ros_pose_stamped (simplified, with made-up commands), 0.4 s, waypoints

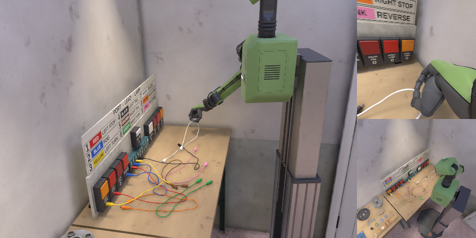R 323 -595 94, 37 22 -90, 59 -81 5, 0, tips 18 38 106, 20 50 108, 7 45 62, -10 43 56. Base. Camera 348 1219 877, 3 -92 -39, -100 -2 -4
pose: {position: {x: 0.3225, y: -0.5953, z: 0.0936}, orientation: {x: -0.926, y: -0.307, z: -0.216, w: 0.046}}
gripper: {position: 0.0000}
thumb: {thumb_x: 0.0176, thumb_y: 0.0380, thumb_z: 0.1065}
index: {index_x: 0.0200, index_y: 0.0503, index_z: 0.1077}
middle: {middle_x: 0.0065, middle_y: 0.0451, middle_z: 0.0623}
ring: {ring_x: -0.0100, ring_y: 0.0430, ring_z: 0.0555}
base: {forward: 0.0000, left: 0.0000, turn_left: 0.000}

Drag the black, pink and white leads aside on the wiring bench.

pose: {position: {x: 0.2971, y: -0.6479, z: 0.1245}, orientation: {x: -0.915, y: -0.360, z: -0.175, w: 0.049}}
thumb: {thumb_x: 0.0181, thumb_y: 0.0465, thumb_z: 0.1015}
index: {index_x: 0.0209, index_y: 0.0417, index_z: 0.1020}
middle: {middle_x: 0.0065, middle_y: 0.0443, middle_z: 0.0629}
ring: {ring_x: -0.0100, ring_y: 0.0427, ring_z: 0.0556}
